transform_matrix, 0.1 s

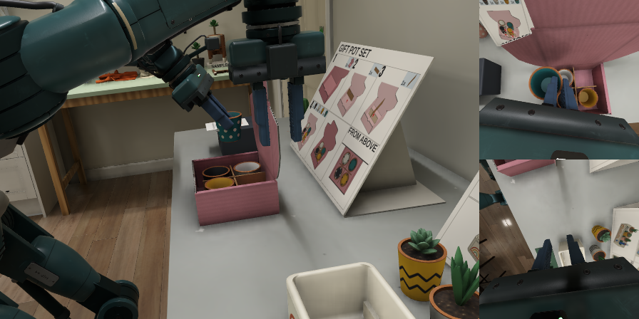R 540 -312 211, 0 1 -100, 100 -1 0, 30. L 500 -4 155, 59 -5 -80, -26 -96 -13, 9. Base. Camera 432 -792 363, 10 93 -35, 98 -14 -10
right matrix: 0.005 1.000 0.005 0.540 1.000 -0.005 0.005 -0.312 0.005 0.005 -1.000 0.211; gripper: 0.030
left matrix: 0.764 -0.258 0.592 0.500 -0.287 -0.957 -0.047 -0.004 0.578 -0.134 -0.805 0.155; gripper: 0.009
base: 0.000 0.000 0.000

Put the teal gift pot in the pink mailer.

right matrix: 0.007 1.000 0.006 0.540 1.000 -0.007 0.006 -0.312 0.006 0.006 -1.000 0.211
left matrix: 0.744 -0.307 0.594 0.506 -0.324 -0.943 -0.082 -0.054 0.585 -0.132 -0.800 0.148; gripper: 0.000
